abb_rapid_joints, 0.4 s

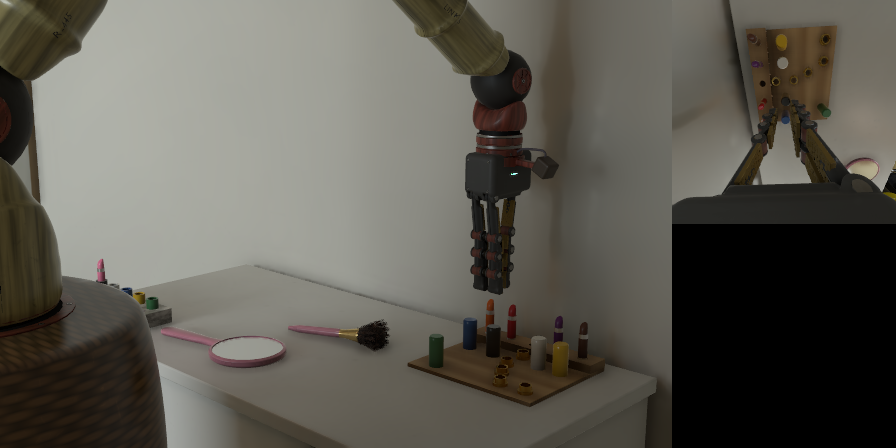R joints 7 40 25 64 0 51 -97, 745 -85 124, 0 0 -100, -100 0 0, 21. Torso joints 248. Base. Camera -308 -874 477, 67 71 -21, 73 -69 -1
MoveAbsJ [6.9,39.5,25.0,63.8,0.2,51.2,-97.3], vmax, fine, tool0;
g_MoveTo 20.7;
Set_torso [247.9];
Set_base [0.0,0.0,0.0];

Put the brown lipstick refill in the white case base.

MoveAbsJ [13.9,49.8,19.5,52.6,-0.1,57.2,-104.1], vmax, fine, tool0;
Set_base [-0.1,0.1,0.0];
